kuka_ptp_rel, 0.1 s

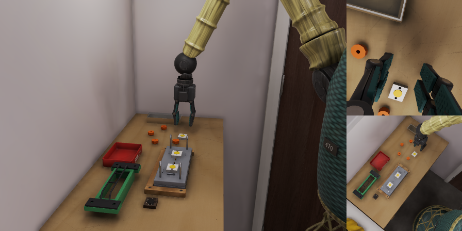R joints 157 22 -23 125 -21 -26 92, 524 -490 933, 0 0 -100, -97 23 0, 48. Torso joints 609. Camera 631 663 1364, -5 -94 -34, -100 5 1

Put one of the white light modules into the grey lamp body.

; hold
